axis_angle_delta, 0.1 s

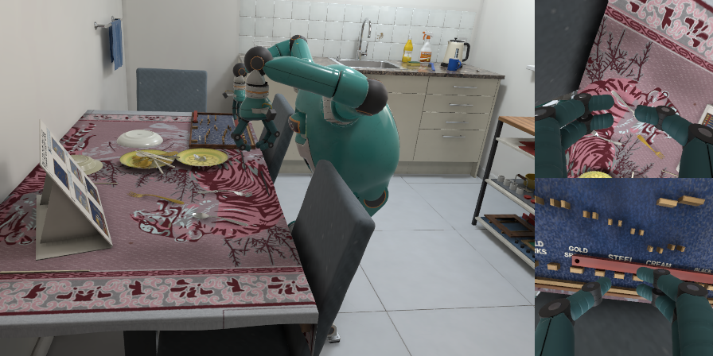R 318 -546 90, 0 -2 -100, 16 -99 2, 30, tips 0 -24 145, 12 23 146, -12 23 147. L 401 498 288, 0 0 -100, 94 34 0, 21, tips 0 20 130, 12 -18 130, -12 -18 130. Base. Camera 588 1640 690, -18 -91 -38, -98 17 6

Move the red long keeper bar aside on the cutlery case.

right position: 0.0 1.8 -0.1; rotation: 0.02 0.03 1.00 22.0; gripper: 3.0; thumb: 0.0 0.0 0.0; index: 0.0 0.0 0.0; middle: 0.0 0.0 0.0
left position: 0.0 0.0 0.0; gripper: 2.2; thumb: 0.0 0.1 0.0; index: 0.0 0.0 0.0; middle: 0.0 0.0 0.0
base: 0.0 0.0 0.0
